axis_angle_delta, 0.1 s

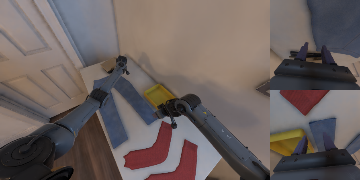R 519 95 76, 10 33 -94, -96 29 0, 53. L 658 611 62, 12 38 -92, -95 30 0, 46. Base. Head 40 52. Camera 217 48 676, 47 40 -79, 64 -77 0

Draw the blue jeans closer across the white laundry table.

right position: 0.1 0.0 -1.4; gripper: 4.4
left position: -0.1 -0.1 -1.4; rotation: 0.74 -0.60 -0.32 0.1
base: 0.0 0.0 0.0
head: -0.1 0.0
